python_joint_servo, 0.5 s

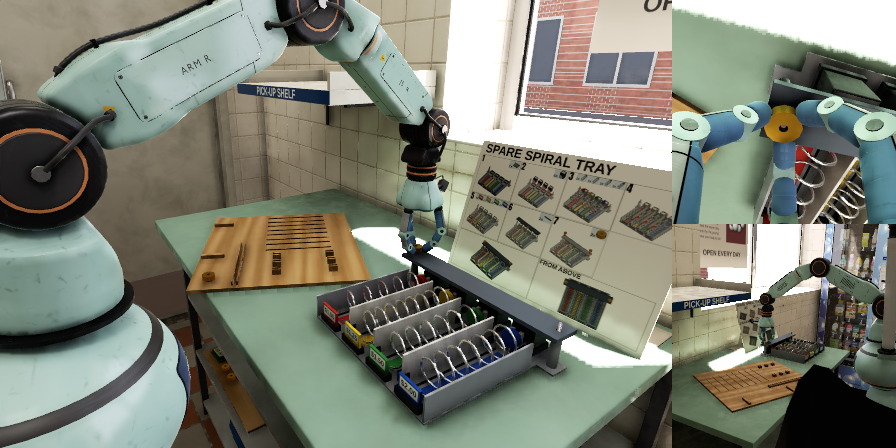R joints -6 53 71 0 51 114, 617 70 90, 1 0 -100, -29 -96 -1, 22, tips 0 -19 145, 17 9 145, -16 10 145. Torso joints 313. Base. Camera 15 -530 451, 51 78 -35, 83 -55 0
arm.servo_j([-0.110, 0.924, 1.243, -0.007, 0.884, 1.984])
arm.gripper.move(0.022)
arm.move_thumb(0.000, -0.019, 0.145)
arm.move_index(0.017, 0.009, 0.145)
arm.move_middle(-0.016, 0.010, 0.145)
torso.move(0.313)
base.move(0.000, 0.000, 0.000)

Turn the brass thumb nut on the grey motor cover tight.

arm.servo_j([-0.111, 0.922, 1.245, -0.014, 0.883, 2.904])
arm.gripper.move(0.007)
arm.move_thumb(0.000, -0.009, 0.141)
arm.move_index(0.003, 0.003, 0.138)
arm.move_middle(-0.004, 0.001, 0.138)
